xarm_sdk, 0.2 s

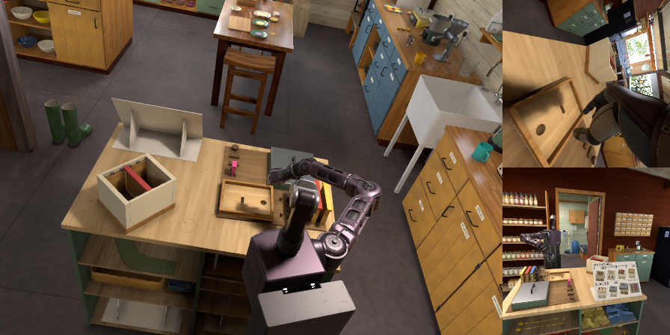R 570 -199 193, 44 -7 -89, 10 99 -2, 17, tips 13 19 104, 13 60 106, 6 37 62, -8 34 56, -18 33 50. Base. Camera -511 408 1327, 69 -31 -65, -27 -95 17
arm.set_servo_cartesian([569.5, -199.2, 193.0, -178.5, 26.5, 174.8])
arm.set_gripper_position(175)
arm.move_thumb(12.5, 19.1, 104.4)
arm.move_index(12.7, 59.9, 105.6)
arm.move_middle(5.7, 36.7, 62.0)
arm.move_ring(-8.4, 33.6, 55.5)
arm.move_little(-18.2, 33.0, 49.8)
base.move(0.0, 0.0, 0.0)

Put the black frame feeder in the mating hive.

arm.set_servo_cartesian([564.4, -256.9, 184.3, -177.9, 28.0, 170.0])
arm.set_gripper_position(172)
arm.move_thumb(12.7, 19.2, 104.4)
arm.move_index(12.7, 60.0, 105.5)
arm.move_middle(5.7, 36.7, 62.1)
arm.move_little(-18.0, 33.1, 49.8)
